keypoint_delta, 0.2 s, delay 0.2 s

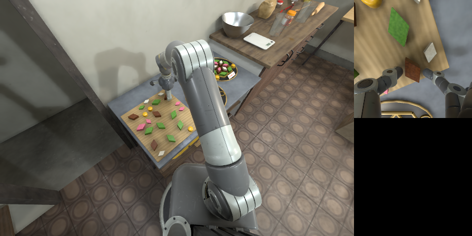R -65 740 660, -1 100 5, -24 -5 97, 43, tips 0 -34 176, 30 125 157, 0 32 178, -30 125 157. Camera 783, 0 84 54, 100 0 0

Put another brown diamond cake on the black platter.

R501502500501501496499500505t500500500i500500500m500499500r500500500
